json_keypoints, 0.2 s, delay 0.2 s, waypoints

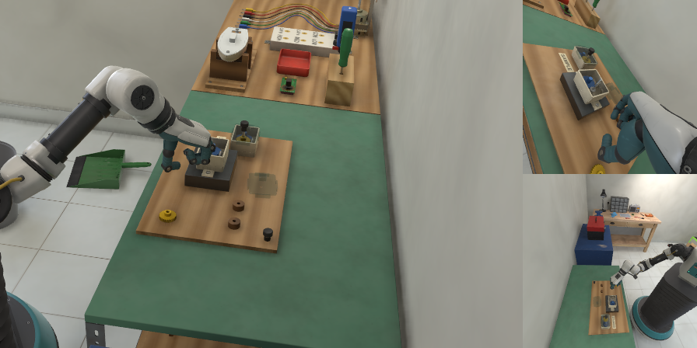R 511 -349 84, 5 -1 -100, 100 -2 5, 17, tips 17 24 106, 17 68 108, 6 43 74, -10 40 66, -22 39 60. Base. Camera 52 -1354 791, 45 71 -54, 87 -48 9
{"arm": {"points": [504.8, -348.5, 203.7, 492.2, -348.9, 82.9, 528.9, -349.8, 84.7], "thumb": [16.8, 24.0, 106.3], "index": [17.1, 68.3, 107.6], "middle": [5.8, 43.2, 73.9], "ring": [-10.1, 40.2, 66.0], "little": [-21.7, 38.7, 59.5]}, "base": [0.0, 0.0, 0.000]}

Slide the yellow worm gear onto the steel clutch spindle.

{"arm": {"points": [462.2, -383.8, 178.2, 449.6, -383.7, 57.6, 484.6, -384.7, 59.1], "thumb": [16.7, 21.6, 106.3], "index": [18.1, 66.0, 107.7], "middle": [5.8, 43.1, 74.8], "ring": [-9.1, 40.2, 66.0], "little": [-20.7, 38.7, 59.5]}, "base": [-0.1, 0.1, 0.000]}
